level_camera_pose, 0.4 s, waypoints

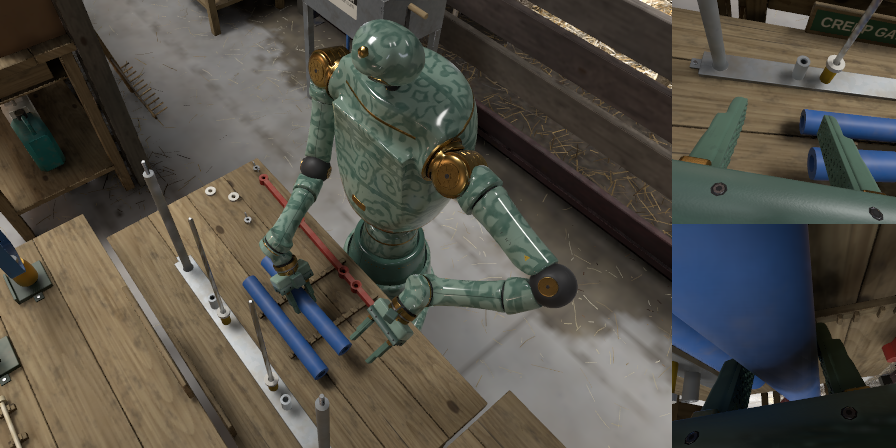R -84 1367 711, 36 81 -46, 77 2 63, 47. L 73 1216 514, -67 62 -42, -53 1 85, 60. Base. Camera 1443, 0 81 59, 100 -1 0
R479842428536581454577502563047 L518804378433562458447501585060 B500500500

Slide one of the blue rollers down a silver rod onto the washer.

R469806430518590460550527582037
